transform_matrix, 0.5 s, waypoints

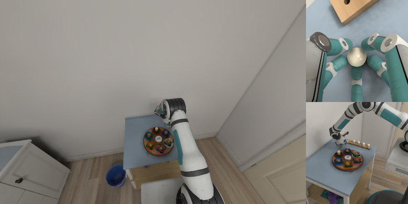R 681 -109 32, 3 -59 -81, -5 81 -59, 33, tips 0 -24 146, 23 -8 147, 15 20 147, -15 20 147, -23 -7 146. Base. Camera 29 176 873, 77 -10 -63, -13 -99 0
matrix: -0.998 -0.046 0.034 0.681 -0.058 0.807 -0.588 -0.109 0.000 -0.589 -0.808 0.032; gripper: 0.033; thumb: 0.000 -0.024 0.146; index: 0.023 -0.008 0.147; middle: 0.015 0.020 0.147; ring: -0.015 0.020 0.147; little: -0.023 -0.007 0.146
base: 0.000 0.000 0.000

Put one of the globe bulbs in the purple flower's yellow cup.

matrix: -0.998 -0.058 -0.003 0.680 -0.058 0.997 -0.047 -0.113 0.006 -0.047 -0.999 0.022; middle: 0.015 0.019 0.147
